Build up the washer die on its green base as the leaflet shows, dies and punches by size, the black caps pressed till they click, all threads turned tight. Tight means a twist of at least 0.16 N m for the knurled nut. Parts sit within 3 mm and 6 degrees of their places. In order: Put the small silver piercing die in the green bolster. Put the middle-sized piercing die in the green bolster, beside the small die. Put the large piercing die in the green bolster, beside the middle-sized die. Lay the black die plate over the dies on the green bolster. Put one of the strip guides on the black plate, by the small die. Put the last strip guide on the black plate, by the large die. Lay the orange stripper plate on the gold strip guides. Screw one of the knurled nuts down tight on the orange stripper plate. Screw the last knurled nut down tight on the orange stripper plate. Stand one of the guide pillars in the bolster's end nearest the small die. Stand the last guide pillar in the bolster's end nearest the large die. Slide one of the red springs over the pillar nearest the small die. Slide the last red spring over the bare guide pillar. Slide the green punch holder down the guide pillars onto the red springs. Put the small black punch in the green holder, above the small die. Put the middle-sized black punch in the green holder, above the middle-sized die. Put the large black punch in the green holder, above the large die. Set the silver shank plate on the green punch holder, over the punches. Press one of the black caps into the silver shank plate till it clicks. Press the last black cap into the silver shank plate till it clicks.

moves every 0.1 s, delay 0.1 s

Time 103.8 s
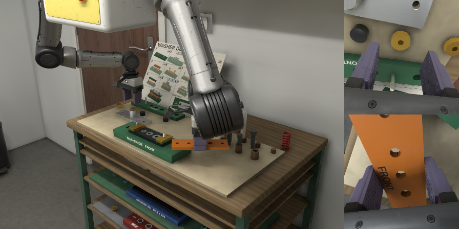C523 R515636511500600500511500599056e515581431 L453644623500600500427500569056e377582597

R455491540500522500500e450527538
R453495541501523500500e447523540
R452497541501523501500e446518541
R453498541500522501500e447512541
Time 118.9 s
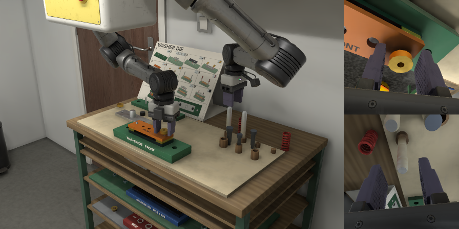C523 R553622557500600500431500427044e569563478 L491638531500600499598500479041e438585594

L499500500501443500500
L500500500500442500500
L500500499500442500500
L500500499500442500500
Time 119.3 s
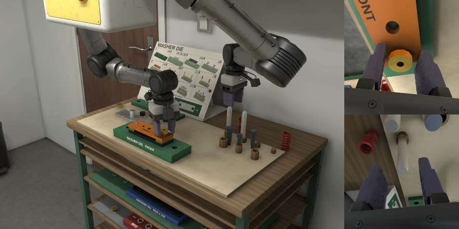C523 R553622557500600500431500427044e569563478 L491638531500600500581500559041e427592583

L500500499500443500500
L500500500501443500500
L500500500501442500500
L500500499500442500500
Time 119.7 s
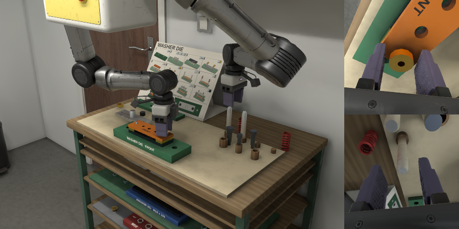C523 R553622557500600500431500427044e569563478 L491638531500600500510500600041e417596567

L500500499500443500500
L500500500501443500500
L500500500501443500500
L500500500501442500500
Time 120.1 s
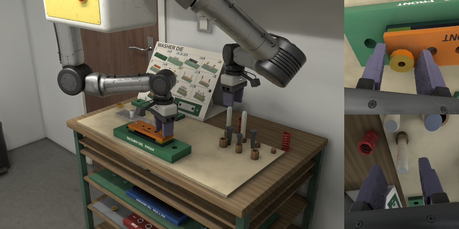C523 R553622557500600500431500427044e569563478 L490638531499600500433500574041e411596548

L501500499501442500500
L501500499501446499477
L501500499501466499500
hold
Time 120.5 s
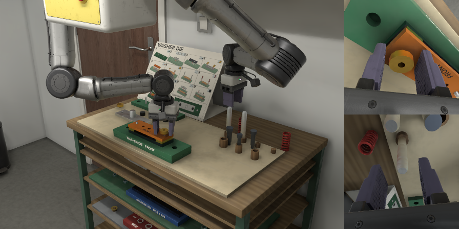C523 R553622557500600500431500427044e569563478 L490639531500600500400500504040e409592530

L501499501
hold
L500499501500500500500
hold
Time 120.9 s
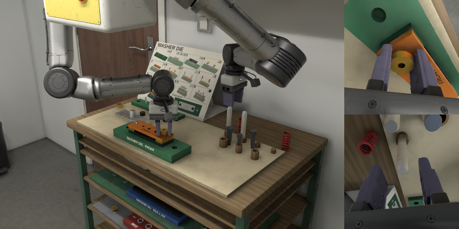C523 R553622557500600500431500427044e569563478 L490639531500600500400500499027e409592530

hold
L501499501500524500500e501506522
L501499501500547500500
L501499501500557500500
L501499501500558500500e508508548
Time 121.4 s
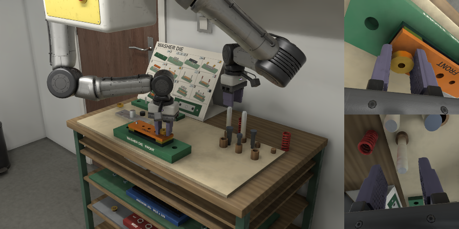C523 R553622557500600500431500427044e569563478 L490639531500600500413500550027e410595542

L501499501500558500500
L501499501500559500500
L501499500500559500500
L501499500500559500500e520498545
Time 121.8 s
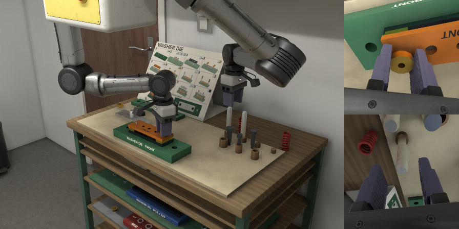C523 R553622557500600500431500427044e569563478 L490639531500600500469500595027e413596557

L502499500499559500500
L502499500500559500500
L502499500500558500500
L502499500500558500500
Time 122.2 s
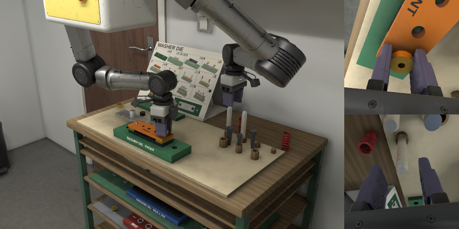C523 R553622557500600500431500427044e569563478 L490639531500600500559500580027e424594578

L501499500500559500500
L501499499500559500500
L501499499500559500500
L501499499500559500500
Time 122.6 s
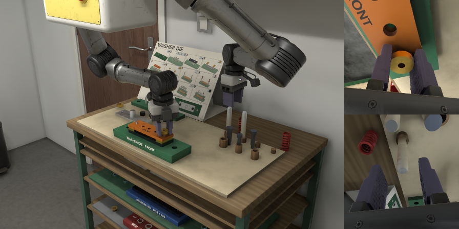C523 R553622557500600500431500427044e569563478 L490639531500600500600500509027e435588591

L501499499500558500500
L501499499500558500500
L501499499500559500500
L501499499500559500500
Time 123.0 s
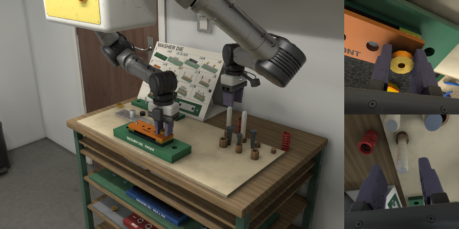C523 R553622557500600500431500427044e569563478 L490639531500600500573500431027e448579599

L501499499500558500500
L501499499500558500500
L500499499500558500500
L500499500500557500500
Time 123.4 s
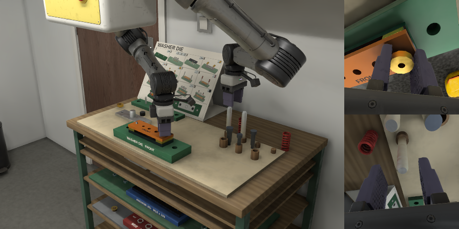C523 R553622557500600500431500427044e569563478 L490639531500600500497500400027e461568603

L500499500500558500500
L501499500500558500500
L501499500500558500500
L501499500500554500514
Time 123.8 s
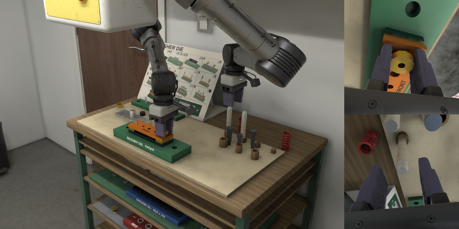C523 R553622557500600500431500427044e569563478 L490639531500600500424500435027e475556602

L501499500500535500500
L501499500500513500500
hold
hold
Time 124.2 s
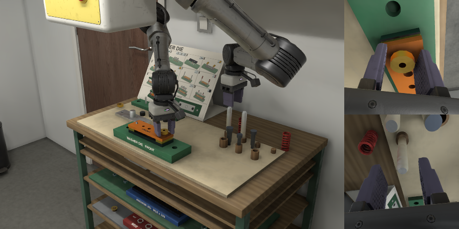C523 R553622557500600500431500427044e569563478 L491639531500600500408500462041e480551601

hold
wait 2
L500500500500477500500
L500499500500453500500
L499500501500442500500
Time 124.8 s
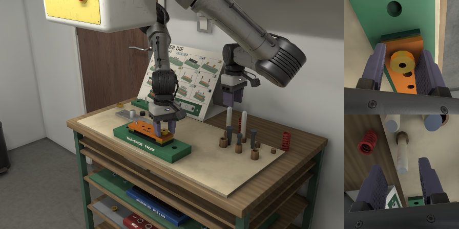C523 R553622557500600500431500427044e569563478 L491639531500600500418500443041e475556602

L499500500500442500500e467531505
L500501500500442500500
L499501500500442500500
L500500500501442500500
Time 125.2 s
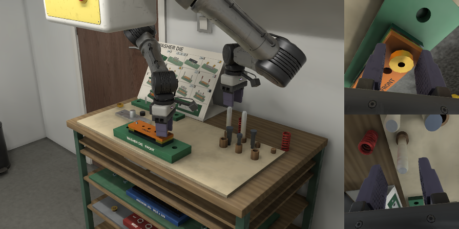C523 R553622557500600500431500427044e569563478 L491639531500600499489499401041e461568604

L500500500501442500500
L500500500500442500500
L500501500500442500500
L500501500500442500500
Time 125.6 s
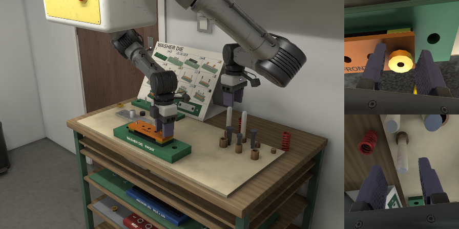C523 R553622557500600500431500427044e569563478 L491639531500600500567500426041e448579600

L500500500501442500500
L499500500501442500500
L500500500500442500500
L500501500500442499500
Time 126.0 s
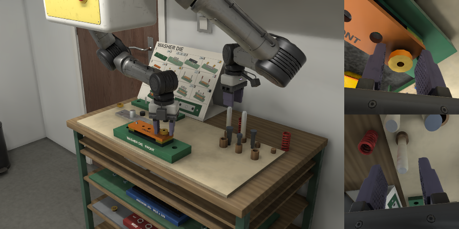C523 R553622557500600500431500427044e569563478 L490639531499600500600501501041e436587591

L500500500501442500500
L500500499501442500500
L500500499500442500500
L500500499500442500500
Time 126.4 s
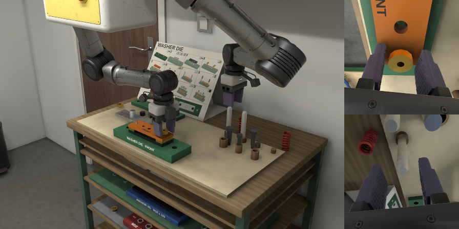C523 R553622557500600500431500427044e569563478 L491639531500600500566500575041e424594578

L500500500501442500500
L500500500501443500500
L500500499501442499500
L500500499501442499500
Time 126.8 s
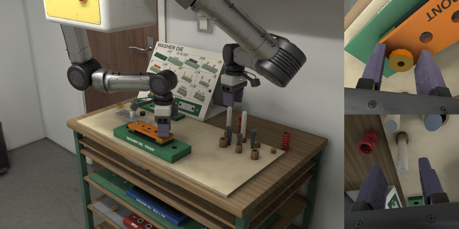C523 R553622557500600500431500427044e569563478 L491639531499600500487500599041e415596561

L500500499500442500500
L500500500500442500500
L500500500500446500477e492494459
L500500500501466500500
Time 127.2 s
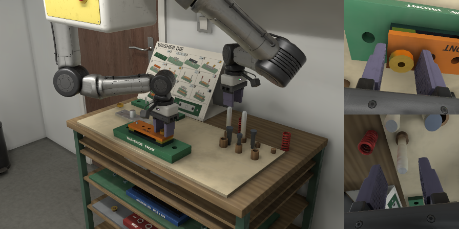C523 R553622557500600500431500427044e569563478 L490639531499600499423500564041e410595546

L501500500501487499500
hold
hold
hold
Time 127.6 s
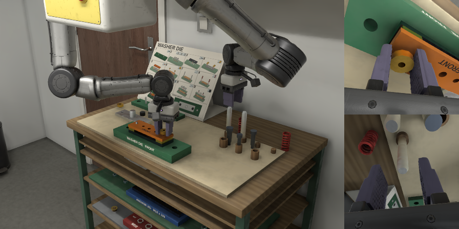C523 R553622557500600500431500427044e569563478 L490639531500600500407500538027e409594540

hold
hold
L500499500500524500500
L500499500500547500500
L501499500500558500500
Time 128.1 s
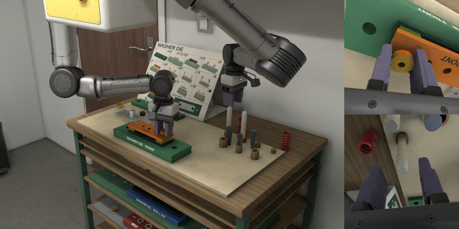C523 R553622557500600500431500427044e569563478 L490639531500600500424500565027e410596547

L500499500500559500500e514503548
L500499500500559500500
L500499500500559500500
L500499500500558500500
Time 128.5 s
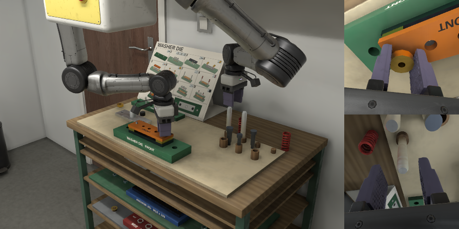C523 R553622557500600500431500427044e569563478 L490639531500600500499500600027e417596566

L500499500500558500500
L500499500500559500500
L501499500500558500500
L501499500500559500500e529486536
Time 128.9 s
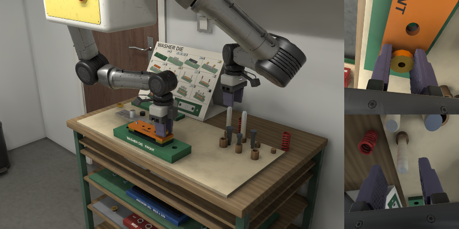C523 R553622557500600500431500427044e569563478 L490639531500600500574500567027e426593581

L501499500500559500500
L501499500500558500500
L501499500500558500500
L501499500500558500500
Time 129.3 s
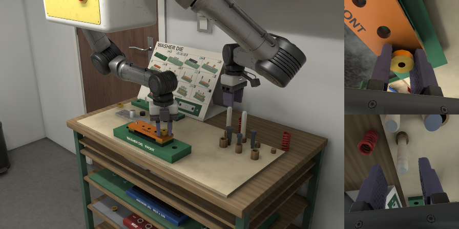C523 R553622557500600500431500427044e569563478 L490639531500600500599500489027e438586593

L501499500500558500500
L501499500500558500500
L501499500500558500500
L501499500500558500500
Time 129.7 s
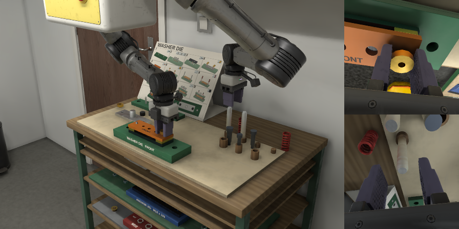C523 R553622557500600500431500427044e569563478 L490639531500600500558500419027e451576601

L502499500500559500500
L502499500500559500500
L502499500500558500500
L502499500500558500500
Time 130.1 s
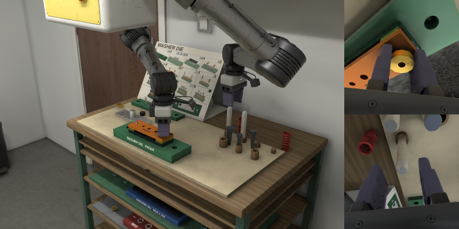C523 R553622557500600500431500427044e569563478 L490639531500600500477500403027e465565603

L502499500500558500500
L502499499499559500500
L502499499499555500514
L501499499500535500500
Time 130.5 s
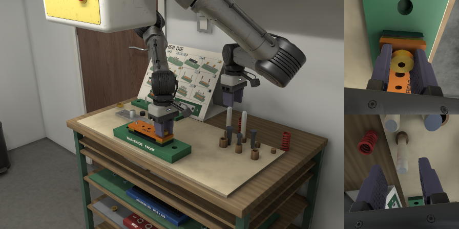C523 R553622557500600500431500427044e569563478 L490639531500600500418500443027e475556602

hold
hold
L501499499
hold
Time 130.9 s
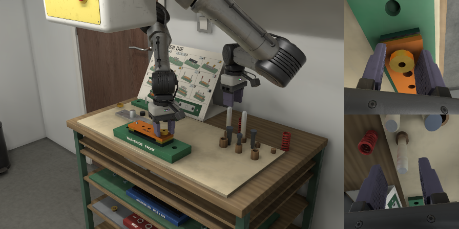C523 R553622557500600500431500427044e569563478 L490639531500600500408500461041e480551600

hold
hold
L500500500500477500500
L500500500500454500500
L499500501500442500500e467531509
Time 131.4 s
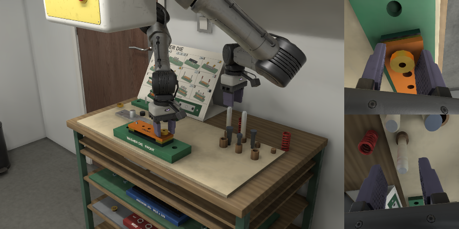C523 R553622557500600500431500427044e569563478 L491639531500600500418500442041e476556602

L500500500500442499500
L500501500500442499500
L500501500500442500500
L499500500500442500500
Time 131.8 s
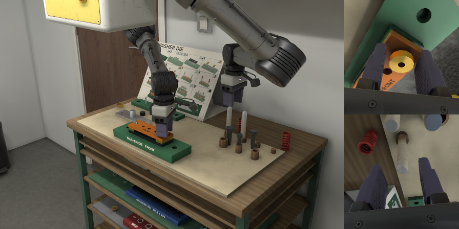C523 R553622557500600500431500427044e569563478 L491639531500600500489500401041e462568603

L500500500500442500500
L500500500500442500500
L500500500500442500500
L500501500501442500500
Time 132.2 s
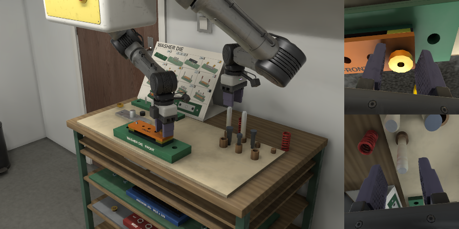C523 R553622557500600500431500427044e569563478 L491639531500600499559500419041e452576601

L500501500501442500500
L500500500500442500500
L499500500500442500500
L499500500501442500500
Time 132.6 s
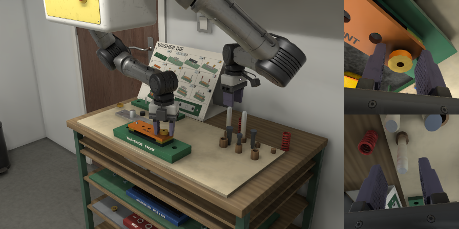C523 R553622557500600500431500427044e569562478 L491639531500600499600500501041e435587591

L500500499501442500500
L501500499500442500500
L500500500500442499500
L500500500501442500500
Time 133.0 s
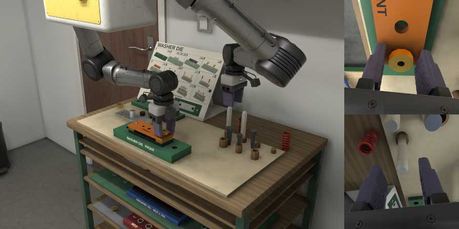C523 R553622557500600500431500427044e569562478 L491639531500600499565501576041e424593578

L500500499501443500500
L500501499500443500500
L500500500500442499500
L500500500501442500500
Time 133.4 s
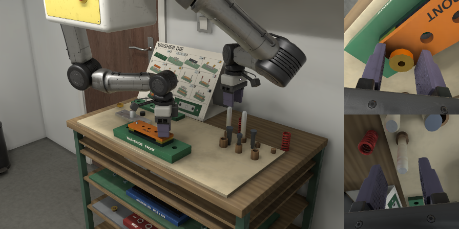C523 R553622557500600500431500427044e569563478 L491639531500600500497500600041e417596566

L501500499501442500500
L501500499500442500500e488497456
L500500500500446500477
L500500500501466500500
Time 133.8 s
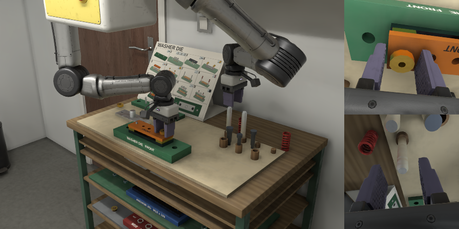C523 R553622557500600500431500427044e569563478 L490639531499600499417500556041e410595543

L500500499501487499500
hold
hold
L500499500
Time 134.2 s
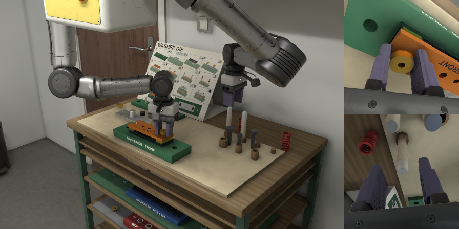C523 R553622557500600500431500427044e569563478 L490639531500600500407500538028e409594540

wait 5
L500498500
hold
hold
L500498500500523500500
L501498500500547500500
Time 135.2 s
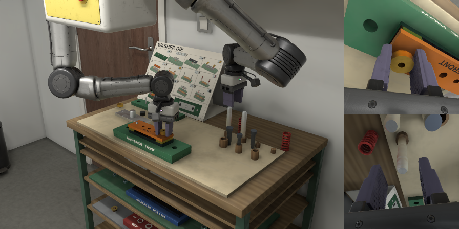C523 R553622557500600500431500427044e569563478 L490639531500600500409500541027e409595543

L501498500500558500500e512505548
L501498500500558500500
L501498500500559500500
L501498500500558500500
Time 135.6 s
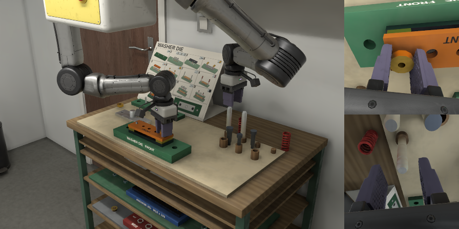C523 R553622557500600500431500427044e569563478 L490639531500600500467500595027e415596562

L501498500500558500500
L501498500500559500500e524493542
L501498500500559500500
L501498500500559500500
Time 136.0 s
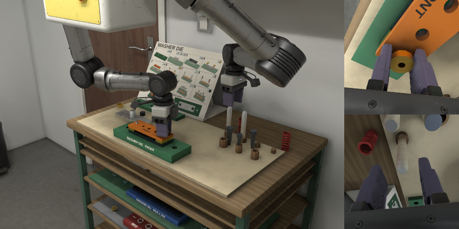C523 R553622557500600500431500427044e569563478 L490639531500600500549500587027e424594578

L501498500500558500500
L501498500500558500500
L501498500500558500500
L501498500500558500500
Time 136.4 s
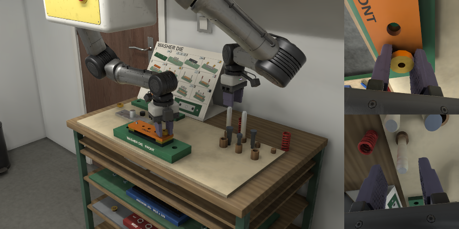C523 R553622557500600500431500427044e569563478 L490640531500600500598500521027e435588591

L501498500500558500500
L501498500500559500500
L501498500500558500500
L501498500500558500500
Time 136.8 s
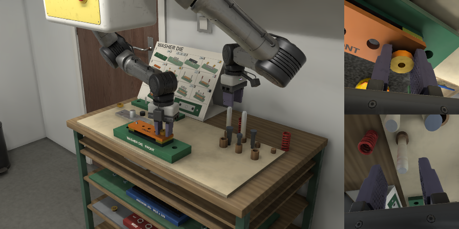C523 R553622557500600500431500427044e569563478 L490640531500600500586500449027e445581598

L501498500500558500500
L501498500500559500500
L501498500500558500500
L501498500500558500500
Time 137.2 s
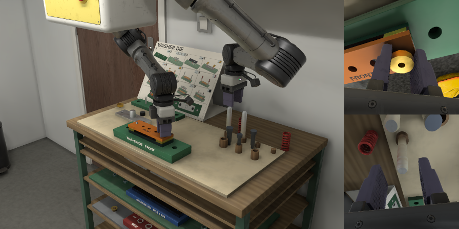C523 R553622557500600500431500427044e569563478 L490640531500600500508500400027e462568603

L501498500500558500500
L501498500500559500500
L501498500499558500500
L501498500499554500514
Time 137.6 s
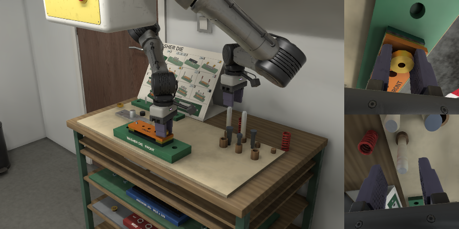C523 R553622557500600500431500427044e569563478 L490640531500600500431500428027e475556602

L501498500500534500500
L501498500500514500500
hold
hold
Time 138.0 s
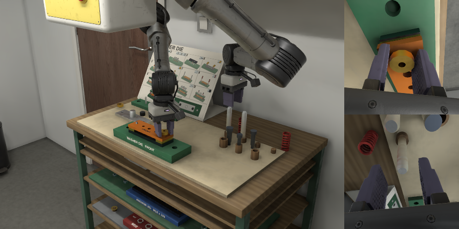C523 R553622557500600500431500427044e569563478 L490639531500600500408500462041e480551601

hold
hold
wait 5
L500500499500476500500
L500500499500452500500
